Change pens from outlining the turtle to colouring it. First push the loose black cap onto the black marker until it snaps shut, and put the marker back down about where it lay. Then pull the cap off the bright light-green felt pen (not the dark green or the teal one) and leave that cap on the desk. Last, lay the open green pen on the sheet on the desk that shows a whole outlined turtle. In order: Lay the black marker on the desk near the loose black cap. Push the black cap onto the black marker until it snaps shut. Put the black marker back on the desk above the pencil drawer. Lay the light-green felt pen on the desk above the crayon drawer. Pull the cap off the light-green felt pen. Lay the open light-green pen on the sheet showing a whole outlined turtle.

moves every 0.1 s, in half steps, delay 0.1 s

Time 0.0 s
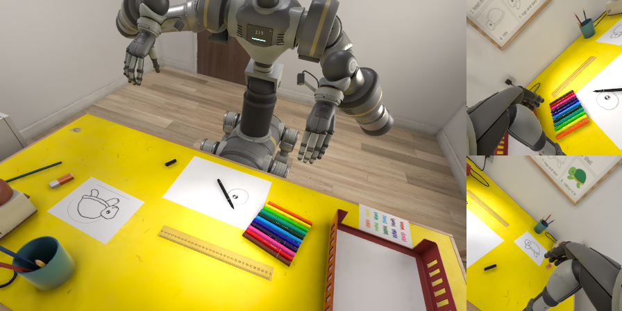C542 R438580423500600500463500407080t513490603i518589604m503590605r489590602l476588586e402567503 L550593367500600500537500593081t513510603i518411604m503410605r489410602l476412586e619596408

hold
Rm500499500
Ri498500500m500484499r500491501l500498501
Ri496500500m500463488r500464495l502480506
Ri496500500m501453468r502446473l505455497
Ri497500500m502464463r502456456l506448473
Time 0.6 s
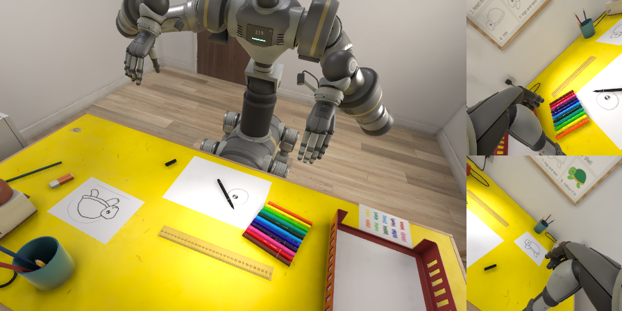C542 R438580423500600500463500407068t513490603i514589604m504553593r489554596l478566591e402567503 L550593367500600500537500593081t513510603i518411604m503410605r489410602l476412586e619596408

Rm501484473l503467461
Rm501496488l502489470
Rm500499494l500500486
Rm500500496r500501496l501500495
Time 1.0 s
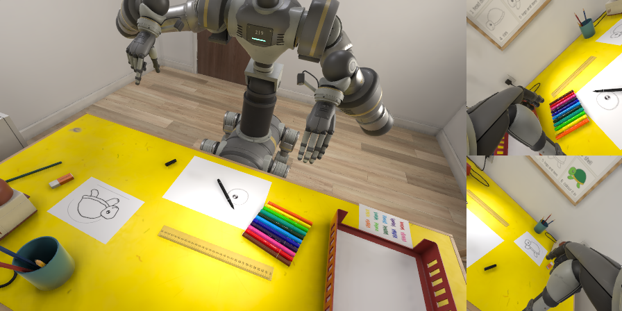C542 R438580423500600500463500407061t513489603i513589604m505537565r491533559l482532553e402567503 L550593367500600500537500593081t513510603i518411604m503410605r489410602l476412586e619596408

Rm500500497l500501497
Rr500501497l500500499 Li501500500r500509501l500502501
Rl500500499 Lm501500500r500536496l502520506
Li502500500m502500500r502554473l505545497
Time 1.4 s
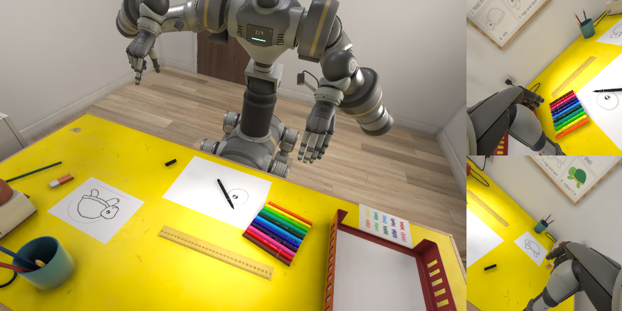C542 R438580423500600500463500407061t513489603i513589604m505537562r491534556l482532550e402567503 L550593367500600500537500593081t513510603i518411604m504410605r489423603l477417588e619596408

Lr502544457l506552473
Lr502521462l504533460
hold
Ll500500487
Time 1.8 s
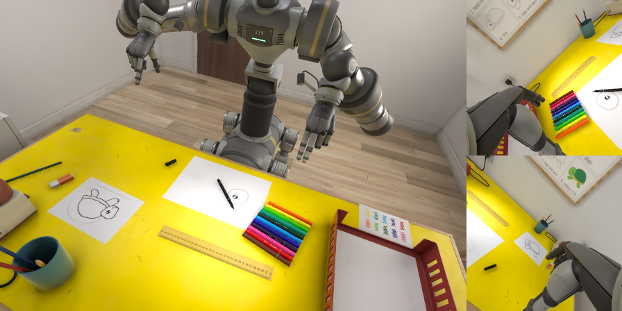C542 R438580423500600500463500407061t513489603i513589604m505537562r491534556l482532550e402567503 L550593367500600500537500593081t513511603i520411604m505411605r491467560l482468554e619596408

Li500501501r500499495l500500496
R494504496t500504501i500497501 L494504501500502500500t500497501i500506501m500504500l500500498e504494498
R484512489499500498500t500507501i500493501 L483512501500508500500t500493501i500510501m500507500e509486496
R465526476498502496500t500510501i500490501 L466524502500516500500t500490501i500511500m500510500e502494495
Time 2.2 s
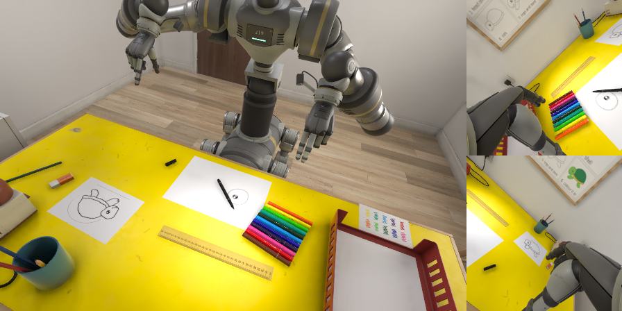C542 R436581422501600500463500407055t513493604i513585605m505537562r491534556l482532550e402567504 L548594367500600500540500592079t513508604i520418606m505414605r491466555l482467550e620595407

R449540464498504496500t500510500i500490500 L447538504500524500500t500489500m500511500e482512495
R435552452498504495500t500511500i500490500 L430550505500530500500t500489500i500506499m500511500
R428556447498504495500t500511500i500490500 L423554504500534500500t500489500i500507500m500511500
R424556447496504495500t500511500i500489500 L419556505500536500500t500489500i500510500m500511500
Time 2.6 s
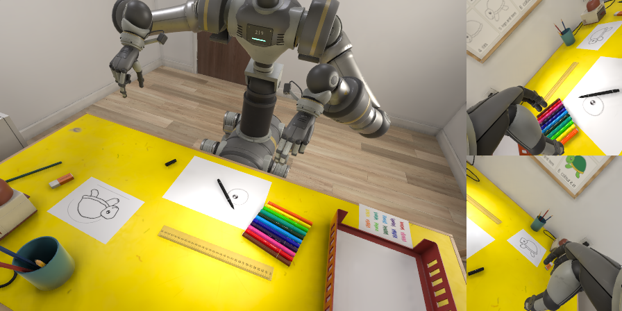C542 R424591412504600499460501408036t513506604i513572605m505537562r491534556l482532550e403571505 L534603368500600500558500581054t513494605i520428605m505428605r491466555l482467550e614599406

R424558447496504495500t500511500i500489500 L419556505500536500500t500489500i500511500m500511500
R426560448495504494500t500510500i500489500 L420556507501536502500t500489500i500511500m500511500
R426558448495504494500t500508500i500495500 L419556505499536503500t500490500i500505500m500505500
R433562453497504493500t500502500i500496500 L422558507498536501500t500497500i500505500m500505500
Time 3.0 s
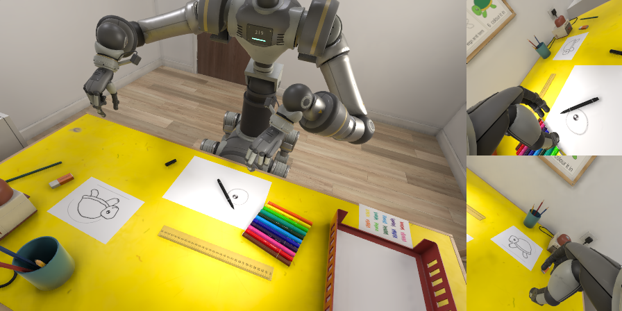C542 R407604401509599495457500410017t513518605i513560605m505537562r491534556l482532550e405578501 L517616369500600500578500563029t513481605i520440605m505440605r491466555l482467550e604605405

R446570463496506491500t500503500 L424558506500536500500t500497500i500503500m500503500
R463580477493508490500t500504499i500494499 L434558505500530500500t500496499i500504499m500504499
R480586489492510486500t501515496i502484496m500500498r500500498l501501498 L449558503500522500500t501485496i499508498m500508497r500500498l500500498
R492572497492508488500t499500500i499500500m500500501r501500500l501500500 L469556503500514500500t500499500i500501500m500501500r500501500l501500500
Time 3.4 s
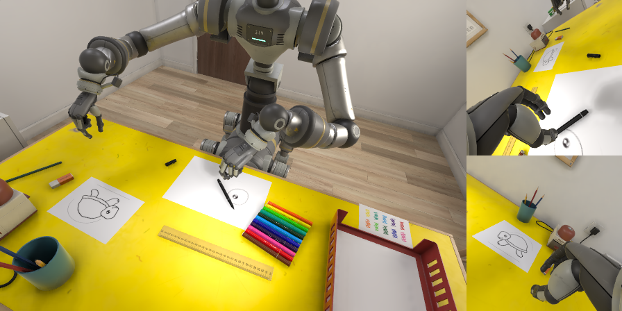C542 R399620395517598491453500412008t513524603i514553604m505537562r491534555l482533549e408585498 L503628370501600500590499544017t513475604i519445605m505445604r491466555l482467550e594609405

R497552499494506492500t500507499i500495499m500500499r500500499l500500499 L486554502t500494499i500503500m500503500r500500499l500500499
R500528500498504495500t499493502i498508502m500500501r500500501l500500501 L496544502501502502500t499507502i501496501m500496502r500500501l500500501
R500510500499502498500i499505501 L500530500
Re504508500 L502516499
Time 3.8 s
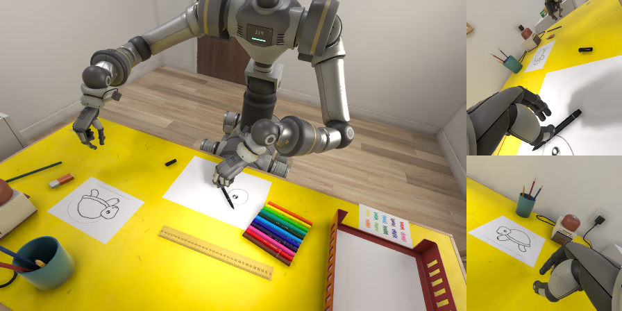C542 R399627395521597488450500413010t512523604i513555605m505537562r492534555l482533549e409588499 L501638370500600501591500541019t513476604i520444605m505444605r492466555l482467550e593611407

Li500499500m500499500
hold
L500500500
hold
L502502499
L503504497
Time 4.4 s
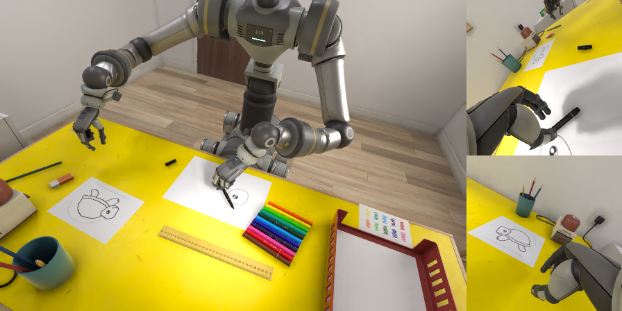C542 R399627395521597488450500413013t512521605i513557605m505537562r492534556l482533550e410589499 L501638370500600500591500541022t512478605i520443605m505443605r492466555l482467550e594611408

L505506496497500499500
L505508496
L505510496
L503510497
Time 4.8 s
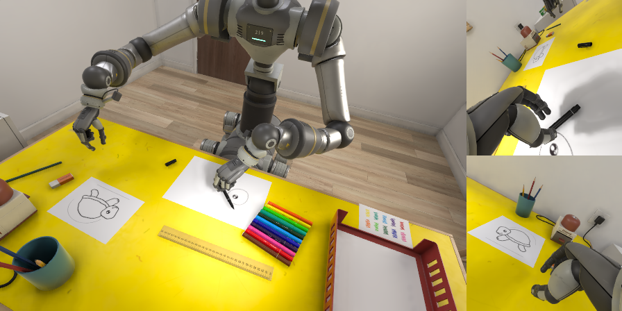C542 R399627395521597488450500413013t512521605i513557605m505537562r492534556l482533550e410589499 L502640369500600499591500541022t512478605i520443605m505443605r492466555l482467550e594611408

L501512497
L500512500
L500512500
L500512500
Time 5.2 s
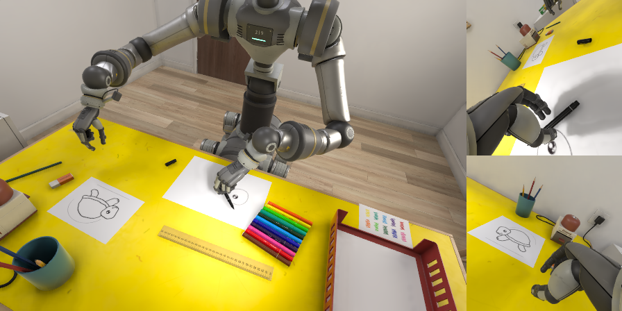C542 R399627395521597488450500413013t512521605i513557605m505537562r492534556l482533550e410589499 L502642369500600499591500541022t512478605i520443605m505443605r492466555l482467550e594612409

L500512500
L500512500
L500512500
L500512500
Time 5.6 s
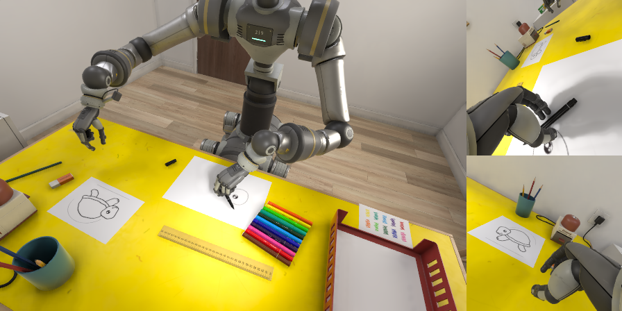C542 R399627395521597488450500413013t512521605i513557605m505537562r492534556l482533550e410589499 L502645369500600499591500541022t512478605i520443605m505443605r492466555l482467550e594613409

L500510500
L500500500
hold
hold
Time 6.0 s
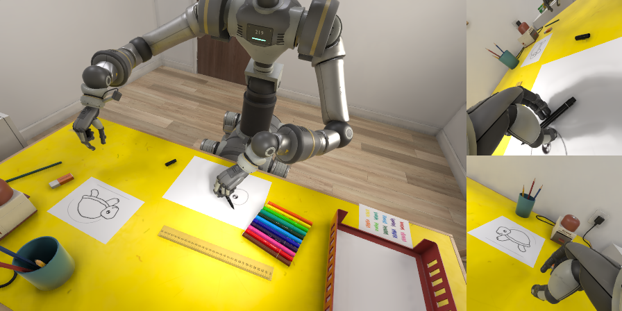C542 R399627395521597488450500413013t512521605i513557605m505537562r492534556l482533550e410589499 L502645369500600499591500541022t512478605i520443605m505443605r492466555l482467550e594613409

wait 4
L500502500
hold
Lt501500500
hold
hold
Lt500496500i500503500m500504500
Lt500495500i500504500m500505500
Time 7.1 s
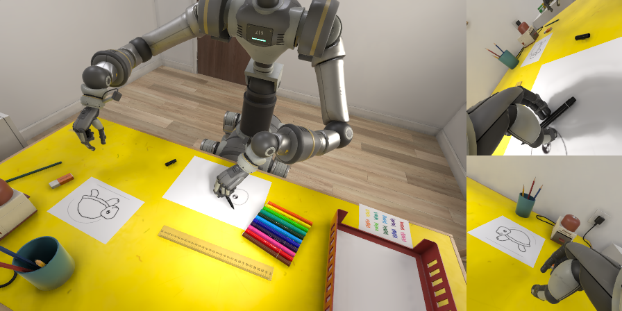C542 R399627395521597488450500413013t512521605i513557605m505537562r492534556l482533550e410589499 L502645369500600499591500541021t512478605i520444605m505444605r492466555l482467550e594613409

Li500504500m500505500
Lt500494500i500504500m500505500
Lt500495500i500504500m500505500
Lt500494500i500504500m500505500
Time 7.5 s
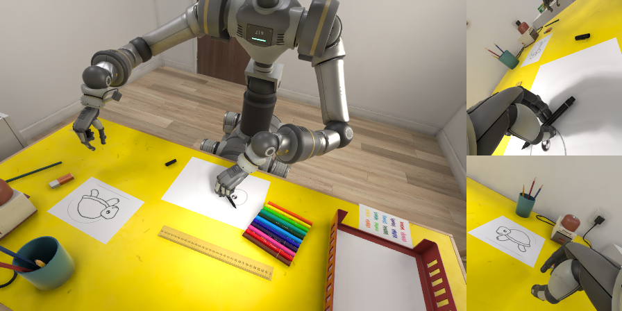C542 R399627395521597488450500413013t512521605i513557605m505537562r492534556l482533550e410589499 L502645369500600499591500541010t512473605i520449605m505451605r492466555l482467550e594613409

Lt500494500i500505500m500505500
Lt500498499i500505500m500501500
Lt501494499i500502500m500503499
Lt501488497i499504499m500506498r500500499l501500499
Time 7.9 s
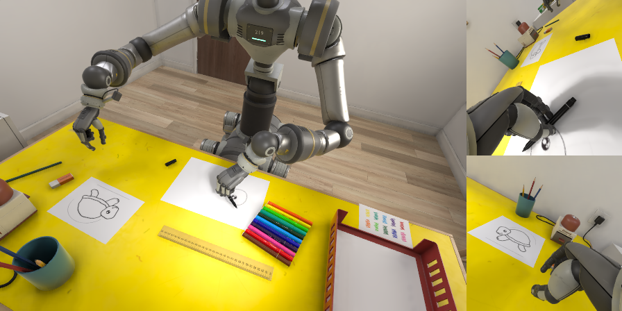C542 R399627395521597488450500413013t512521605i513557605m505537562r492534556l482533550e410589499 L502645369500600499591500541008t512473605i520452606m505453606r492466555l482467550e594613409

Lt502484495i498505498m499507497r500500497l501500498
Li499506498m499507497
L500502500t501485495l501500498
L502498499r500500498l501500498
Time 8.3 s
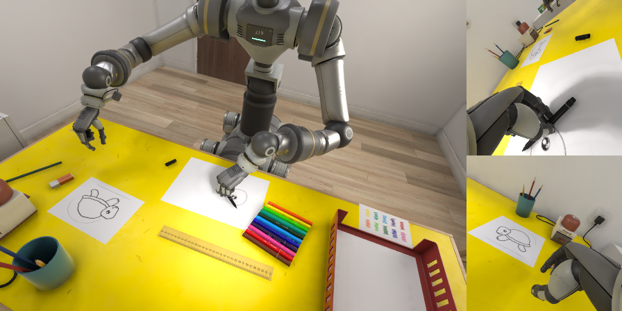C542 R399627395521597488450500413013t512521605i513557605m505537562r492534556l482533550e410589499 L502645369500600499591500541005t512471605i520452606m505453606r492466553l483467548e594613409

L498488501r500500498
L492474501
L474464505500496500500r500500498l500500498
L454462510500492500500
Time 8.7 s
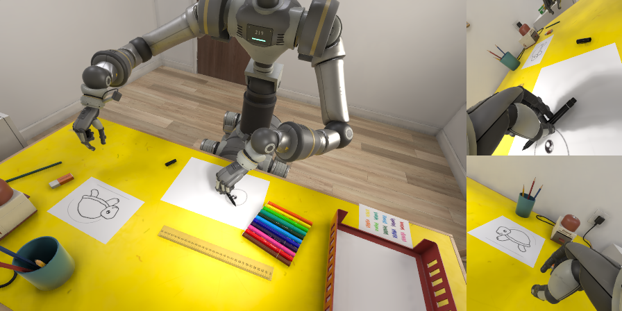C542 R399627395521597488450500413013t512521605i513557605m505537562r492534556l482533550e410589499 L500641369500600499591500542005t512471605i521452606m505453606r492467551l483467546e592612408

L432468515500484500500
L415480516500474500500r500499498l500499498
L405492518500466500500
L402498520500462500500
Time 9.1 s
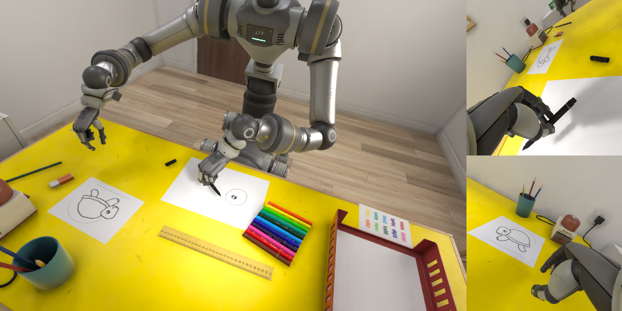C542 R399627395521597488450500413013t512521605i513557605m505537562r492534556l482533550e410589499 L483636373500600500582500558005t512471605i521452606m505453606r492466549l482466544e574615408

L401500523500462500500
L399502523500462500500r500499499l500499499
L400502521498462501500e390486523
L401502523498462501500e398466506
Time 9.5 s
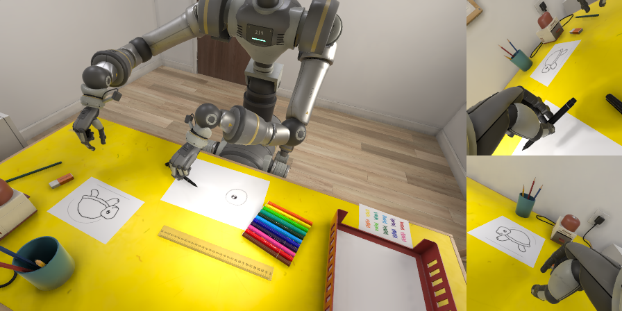C542 R399627395521597488450500413013t512521605i513557605m505537562r492534556l482533550e410589499 L461636377500600500562500578005t512471605i521452606m505453606r492465548l482465543e550614413

L402502522500462500500e404446491
L406504520500464500500r499499499e405434488
L419510514500472500500e414438495
L435516512500480500500e432450504
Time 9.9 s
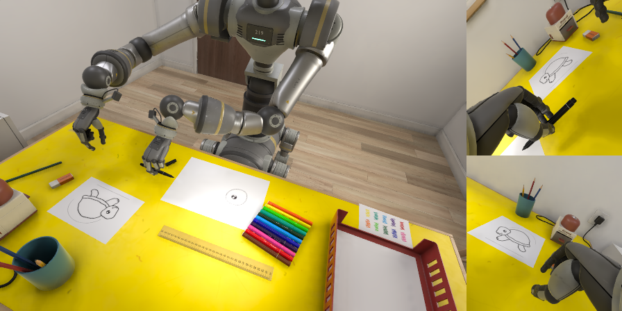C542 R399627395521597488450500413013t512521605i513557605m505537562r492534556l482533550e410589499 L442637382501600500541500591005t512471605i521452606m505453606r491464547l482465542e530602412

L452524510e449462509
L464526507499496503500e464470507
L476526504e476478504
L484524503500500500500e483486506
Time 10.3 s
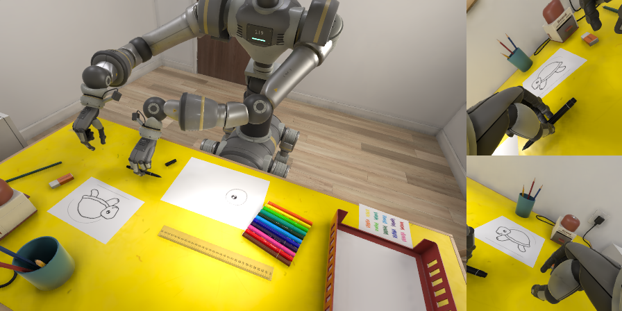C542 R399627395521597488450500413013t512521605i513557605m505537562r492534556l482533550e410589499 L433643383500600499536500593005t512471605i521452606m505453606r491464547l482465542e521595414

L492518501e490490502
L496510502e497492497
hold
hold
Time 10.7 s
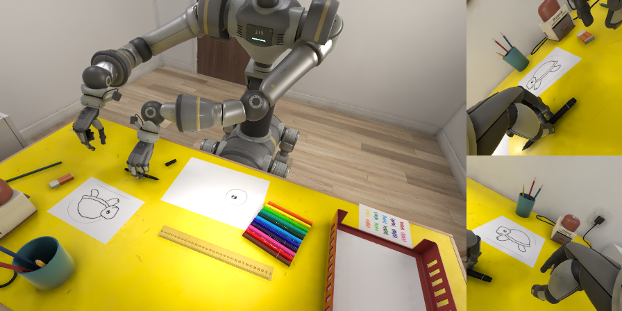C542 R399627395521597488450500413013t512521605i513557605m505537562r492534556l482533550e410589499 L432645384501600499536500593005t512471605i521452606m505453606r491464547l482465542e520593413

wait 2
Lt501489496i499504498m500506497
Lt500496499i500502499m500502499
Lt500501500i500499500m500499500
hold
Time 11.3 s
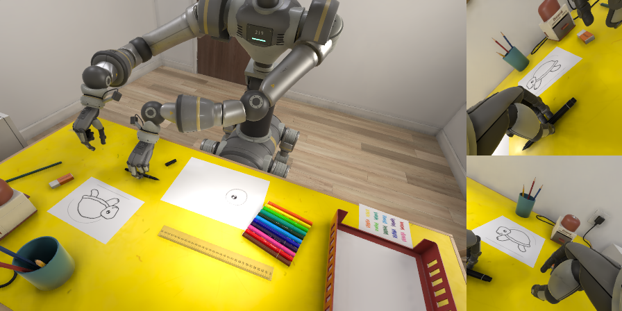C542 R399627395521597488450500413013t512521605i513557605m505537562r492534556l482533550e410589499 L432645383501600500536500593007t512471605i521452606m505453606r491464547l482465542e520593413

Li500499500m500499500
Lt500501500i500499500m500499500
Lt500503500i500497500m500497500
Lt500506499i500494500m500493499r500501502l500500501
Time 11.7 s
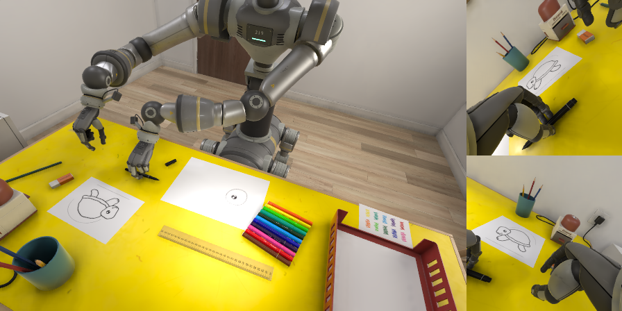C542 R399627395521597488450500413013t512521605i513557605m505537562r492534556l482533550e410589499 L432645383501600500536500593010t512473605i521450606m505451606r491464547l482465542e520593413

Lt501507499i499492500m500491499r500501503l500501504
Li499493499r500502506l500501503
Li499496500r500500504l501501505
Li500498500r500500502
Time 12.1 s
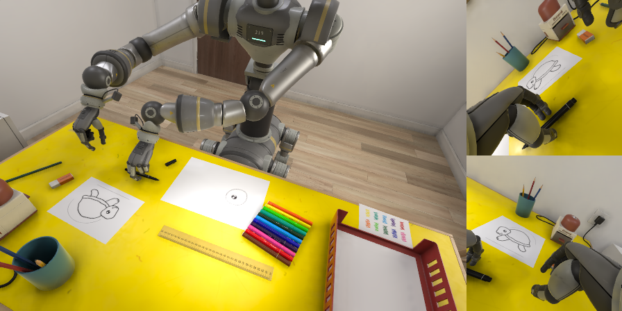C542 R399627395521597488450500413013t512521605i513557605m505537562r492534556l482533550e410589499 L432645383501600500536500593025t513480604i520443605m505442605r491466551l482466546e520593413

Lr500500502l501501503
Ll500501502
Lr500500502l500500501
L500492500r500500502l500500501
L500484500e502488486
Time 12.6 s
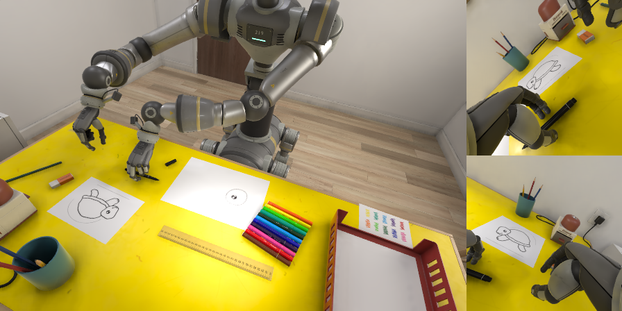C542 R399627395521597488450500413013t512521605i513557605m505537562r492534556l482533550e410589499 L432645383501600500536500593026t513480604i520441605m505442605r491466554l482467550e520593413

L500474500500502500500e506480475
L503470501500508500500e511478471
L507478506500518500500e522482466
L510488509500528500500e530484460
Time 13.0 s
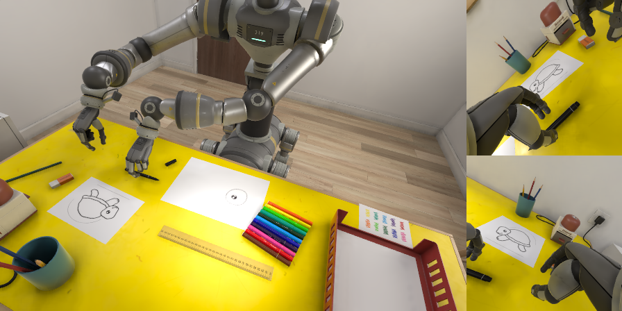C542 R399627395521597488450500413013t512521605i513557605m505537562r492534556l482533550e410588499 L432640384501600499540500592026t513480604i520441605m505442605r491466555l482467550e522589407

L513498510502536499500e536488458
L513500510502538499500e536494464
L512498512500538500500e537498470
L512498512500538500500
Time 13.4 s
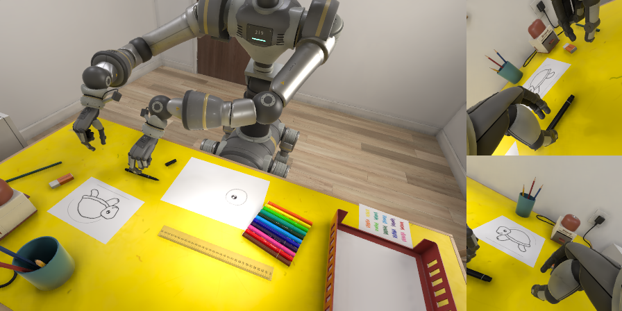C542 R399627395521597488450500413013t512521605i513557605m505537562r492534556l482533550e410589499 L435639386501600500562500578026t513480604i520441605m505442605r491466555l482467550e530588399

L513500510500538500500
L513500510500538500500
L514498511502540499500
L512498512502540499500
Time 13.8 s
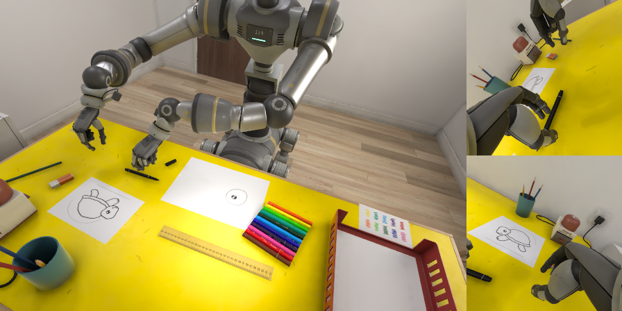C542 R399627395521597488450500413013t512521605i513557605m505537562r492534556l482533550e410589499 L438639388501600499582500557026t513480604i520441605m505442605r491466555l482467550e537587395

L513498510501538502500
L513500510501538502500
L513500510500538500500
L512500512500538500500
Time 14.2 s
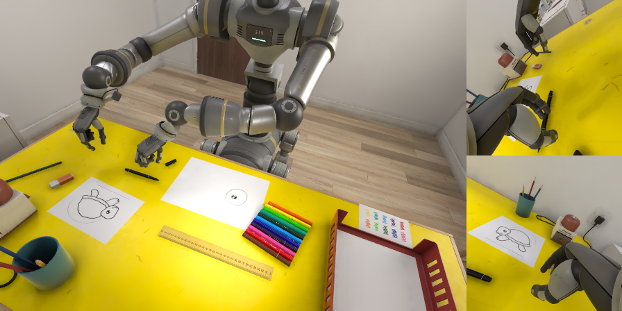C542 R399627395521597488450500413013t512521605i513557605m505537562r492534556l482533550e410589499 L441638391500600499595500531026t513480604i520441605m505442605r491466555l482467550e542586392

L512498512500540500500
L513498510500540500500
L513498510500538500500
L512500512502538499500
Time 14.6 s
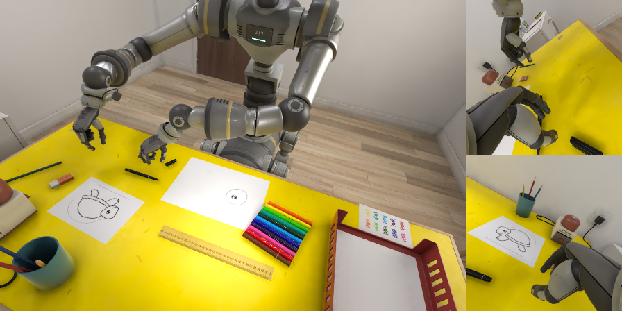C542 R399627395521597488450500413013t512521605i513557605m505537562r492534556l482533550e410589499 L443638393500600499600500503026t513480604i520441605m505442605r491466555l482467550e544584389

L514500511502538499500
L513500510500538500500
L513500510500540500500
L512498512500540500500
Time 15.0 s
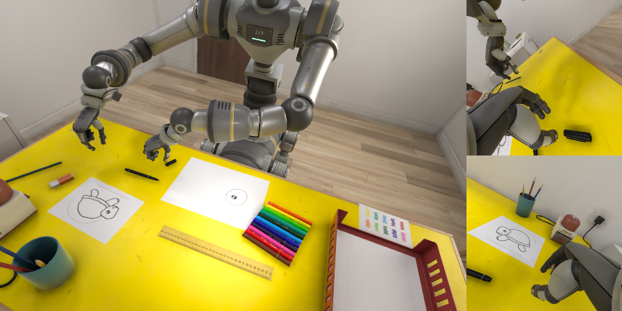C542 R399627395521597488450500413013t512521605i513557605m505537562r492534556l482533550e410589499 L446638395500600500597500475026t513480604i520441605m505442605r491466555l482467550e545584389

L512498512500540500500
L514500511500538500500
L514500511500538500500
L513502510500538500500
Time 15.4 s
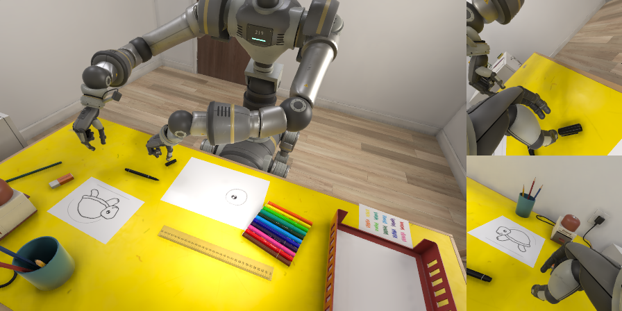C542 R399627395521597488450500413013t512521605i513557605m505537562r492534556l482533550e410589499 L449638398499600500586501448026t513480604i520441605m505442605r491466555l482467550e544584390

L512504512500538500500
L512506512500536500500
L510504509500528500500
L507504506500520500500
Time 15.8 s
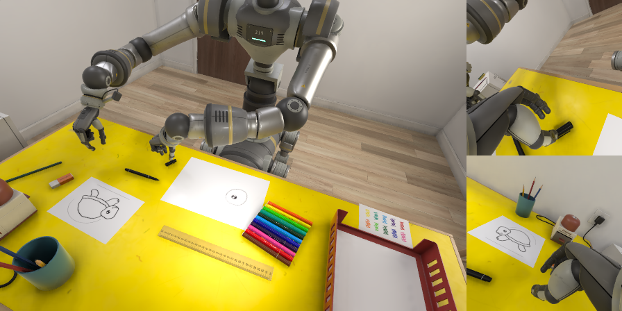C542 R399627395521597488450500413013t512521605i513557605m505537562r492534556l482533550e410589499 L451639400499600500569501427026t513480604i520441605m505442605r491466555l482467550e542585391

L503504503
L501502502499504498500
hold
hold
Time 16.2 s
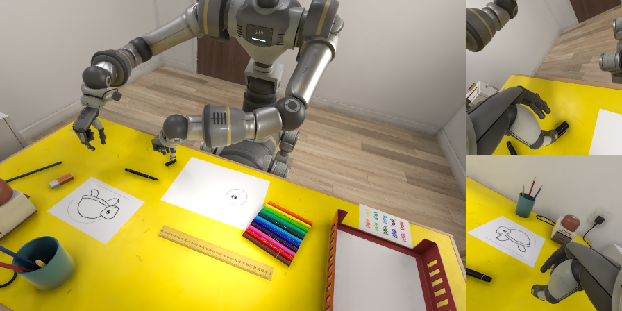C542 R399627395521597488450500413013t512521605i513557605m505537562r492534556l482533550e410589499 L452639401500600500563500423026t513480604i520441605m505442605r491466555l482467550e541585392

L502500499
L503502497500498500500
L504504494
L503506492500498500500
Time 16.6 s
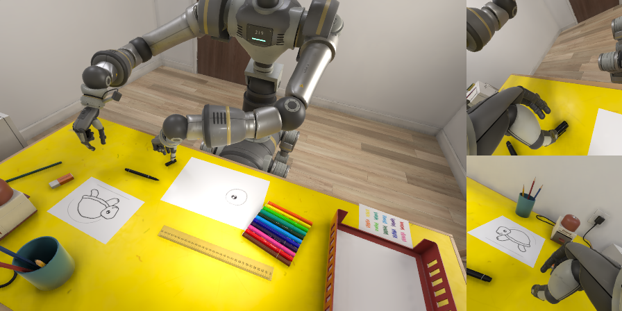C542 R399627395521597488450500413013t512521605i513557605m505537562r492534556l482533550e410589499 L453639401500600500564500423026t513480604i520441605m505442605r491466555l482467550e541585391

L503506492500496500500e505496496
L503506492
L505506491500498500500
L504510494500498500500
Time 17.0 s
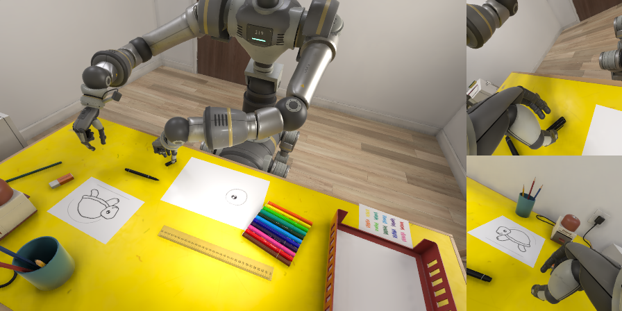C542 R399627395521597488450500413013t512521605i513557605m505537562r492534556l482533550e410589499 L453641399500600500565500424026t513480604i520441605m505442605r491466555l482467550e542585391

L501512497
L500512500
L500512500
L500512500
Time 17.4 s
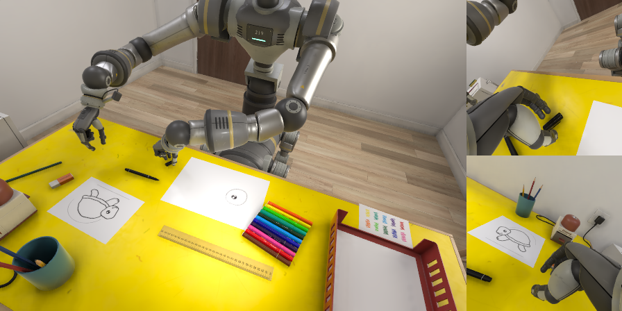C542 R399627395521597488450500413013t512521605i513557605m505537562r492534556l482533550e410589499 L454643398500600500566500425026t513480604i520441605m505442605r491466555l482467550e542586392

L500512500
L500512500
L500512500
L498512501
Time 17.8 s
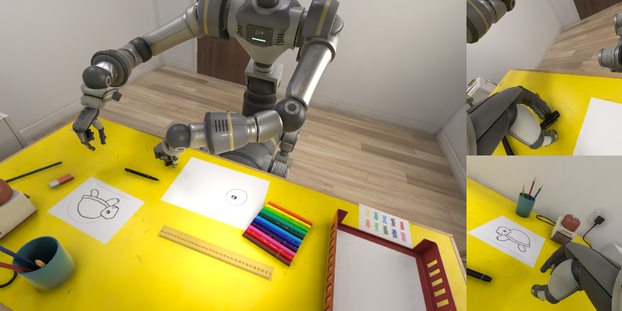C542 R399627395521597488450500413013t512521605i513557605m505537562r492534556l482533550e410589499 L454645398500600500566500425026t513480604i520441605m505442605r491466555l482467550e542587392

L500500500
Lt500499500
Lm500499500
hold
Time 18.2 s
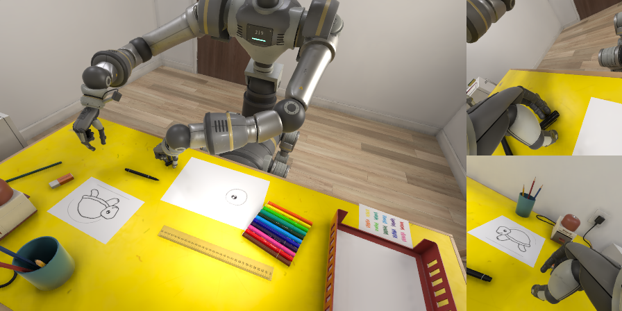C542 R399628395521597488450500413013t512521605i513557605m505537562r492534556l482533550e410589499 L454645398500600500566500425026t513481604i520442605m505442605r491466555l482467550e542587392

hold
hold
L500502500
L500506500
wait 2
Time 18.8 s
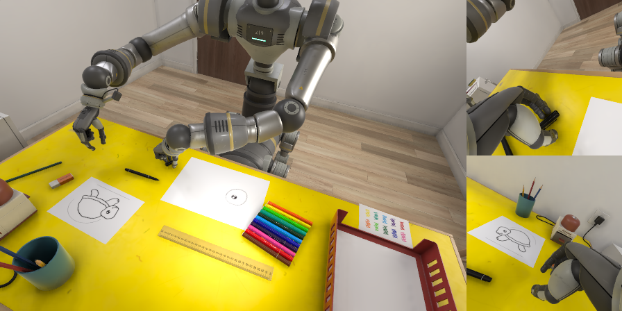C542 R399627395521597488450500413013t512521605i513557605m505537562r492534556l482533550e410589499 L454646398500600500566500425026t513480604i520442605m505441605r491466555l482467550e542588393

hold
Lt500497500i500503500m500503500
Lt500495500i500505500m500505500
L500506500
Lt500495500i500506500m500505500
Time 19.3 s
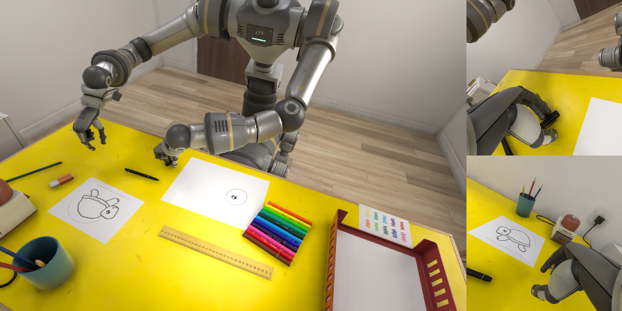C542 R399627395521597488450500413013t512521605i513557605m505537562r492534556l482533550e410589499 L453645398500600500566500425021t513478605i520445605m505445605r491466555l482467550e542587393

Lt500495500i500506500m500505500
Li500506500m500505500
Lt500494500i500506500m500505500
Lt500493500i500506500m500505500
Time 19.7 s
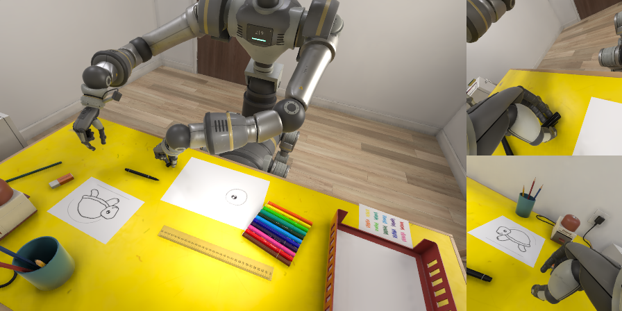C542 R399627395521597488450500413013t512521605i513557605m505537562r492534556l482533550e410589499 L453645398500600500566500425012t513476605i520451606m505451605r491466555l482467550e541587392

Li500507500m500505500
Lt499497499i499503499m500501499
Lt500492497i499503498m500502498
Lt500487496i498505497m500504498r500500497l501500498
